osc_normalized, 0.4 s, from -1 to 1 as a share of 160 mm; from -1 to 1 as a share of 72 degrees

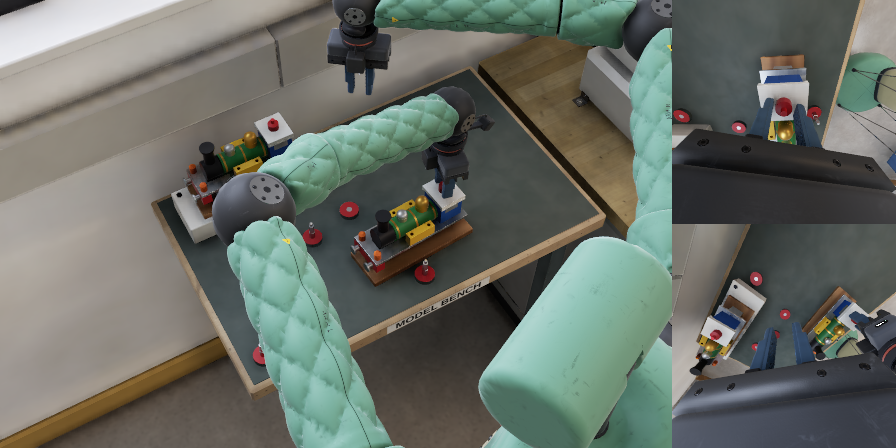R 835 -388 301, 0 0 -100, -80 -59 0, 23. L 636 -421 149, 0 1 -100, -90 45 0, 29. Base. Camera -73 438 1552, 45 -37 -81, -67 -74 -4

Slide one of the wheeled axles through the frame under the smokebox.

[0.000, 0.000, 0.000, 0.000, 0.000, 0.000, 0.57, -0.002, -0.002, 0.002, 0.001, 0.002, -0.119, 0.79, 0.000, 0.000, 0.000]
